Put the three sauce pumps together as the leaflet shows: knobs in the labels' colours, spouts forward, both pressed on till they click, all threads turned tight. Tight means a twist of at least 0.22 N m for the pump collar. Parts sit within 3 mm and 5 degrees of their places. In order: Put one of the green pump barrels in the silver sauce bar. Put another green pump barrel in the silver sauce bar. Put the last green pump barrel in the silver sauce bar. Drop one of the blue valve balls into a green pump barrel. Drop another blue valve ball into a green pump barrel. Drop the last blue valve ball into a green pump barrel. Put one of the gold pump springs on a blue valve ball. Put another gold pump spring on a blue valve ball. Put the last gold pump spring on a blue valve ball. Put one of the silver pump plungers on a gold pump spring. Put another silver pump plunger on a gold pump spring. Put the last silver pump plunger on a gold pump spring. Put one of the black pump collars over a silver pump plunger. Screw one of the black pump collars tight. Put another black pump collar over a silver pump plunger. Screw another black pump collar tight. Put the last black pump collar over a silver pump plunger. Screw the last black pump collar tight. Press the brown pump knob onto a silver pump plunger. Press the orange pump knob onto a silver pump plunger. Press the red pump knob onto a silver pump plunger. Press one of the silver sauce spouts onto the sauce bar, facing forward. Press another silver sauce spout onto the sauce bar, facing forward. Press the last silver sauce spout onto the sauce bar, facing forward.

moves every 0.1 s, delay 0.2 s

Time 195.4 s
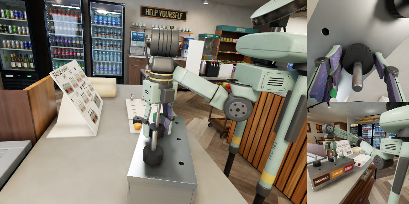C519 R510560364500600500428500430056e517526450

R500500500500443500500e499502500
R500500500500442500500e500500500
R500500500500443500500e500500500
R500499500500443500500e502496501
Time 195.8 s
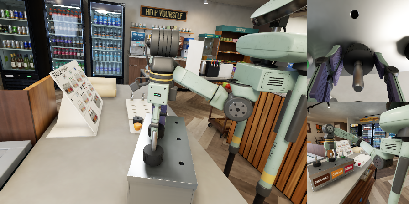C519 R510559364500600500504500400056e517526450

R500500500500442500500e498505499
R500500500500442500500e499502500
R500500500500447500500e498504499
R500500500500466500500
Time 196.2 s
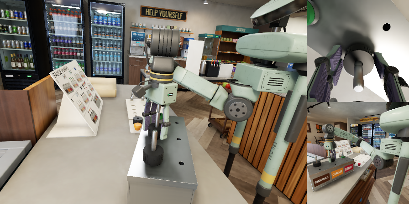C519 R510559364500600500577500436056e517526450

hold
hold
R500500500500500500460
R500500500500500500460
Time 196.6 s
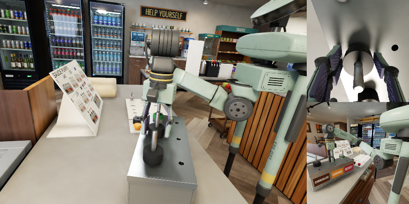C519 R510560364500600500596500472056e516528449

R500500500500500500460
R500500500500501500460
R499500501500501500490
R499500501500500500490
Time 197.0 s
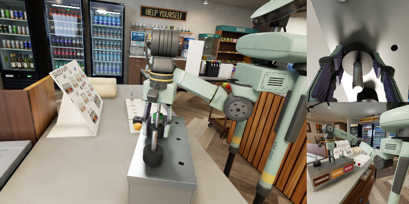C519 R510559364500600500596500472047e516528449

R499500501500500501490
hold
R499500501500504500500
R499500501500523500500e506488504
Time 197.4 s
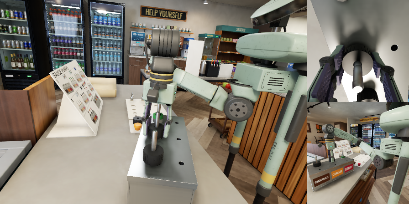C519 R510559364500600500596500472046e516528449

R499500501500545501500
R499500501500556501500e512476506
R499500501500559500500e513474506
R499500501500559500500e509482503
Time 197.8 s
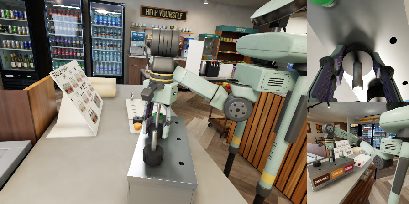C519 R510560364500600500576500435046e519522451

R499500501501559500500e505491501
R499500501501559500500e500500500
R499500502500559500500e501499501
R499500502500558500500e500499500
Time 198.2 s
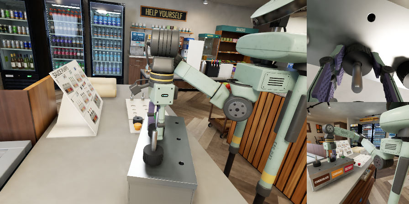C519 R510560364500600500503500400046e522518452

R499500502501558500500e499501500
R499500502501559500500e501499500
R499500502501558500500e500501500
R499500502501559500500e501498500
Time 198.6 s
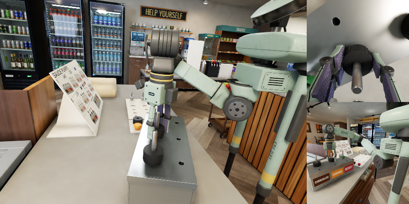C519 R510560364500600500428500430046e522518452

R500500502500558500500e500500501
R500500502500559500500e499502500
R500500502500559500500e501499500
R500500502500559500500e502497501
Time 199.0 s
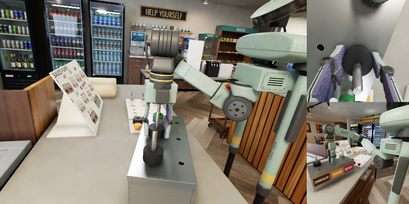C519 R510560364499600500400500506046e521518452

R500500502500558499500e502496501
R500500502500558499500e500500500
R501500502500559500500e501499501
R501500502500558500500e500501500
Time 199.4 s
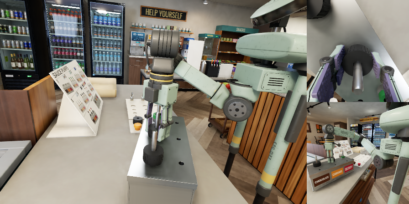C519 R510560364499600500438500579046e522517452

R501500501500559499500e499502500
R500500501500557499500e501499501
R500500501500559500500e499501501
R500500501500558500500e500500501
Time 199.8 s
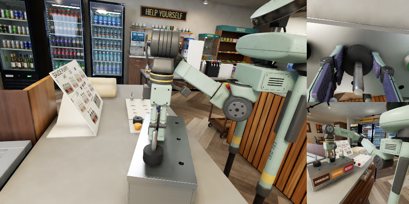C519 R510560364500600500517500599046e522517452

R500500501500558500500e500501501
R500500501500557500500
R500500500500554500500
R500500500500534500500
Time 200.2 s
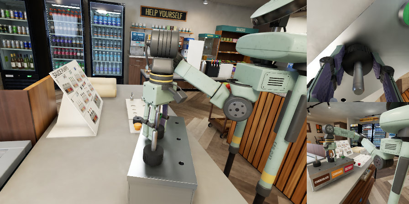C519 R510560364500600501585500553046e523516452

R500500500500513500500
hold
hold
R499500501500500500510
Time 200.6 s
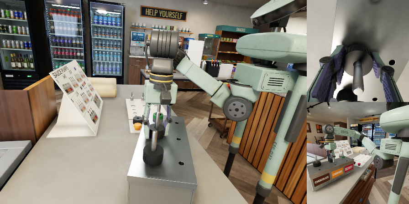C519 R510560364500600500599500515046e525512452

hold
hold
R500500500
R501500499500496500500
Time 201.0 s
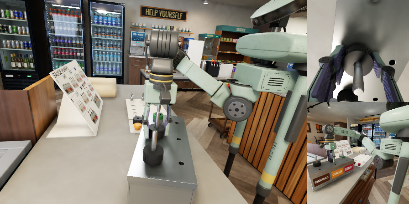C519 R510560365500600500599500514053e525512452

R501500499500478500500
R500500500500458500500e490517499
R500500500500447500500
R500500500500445500500
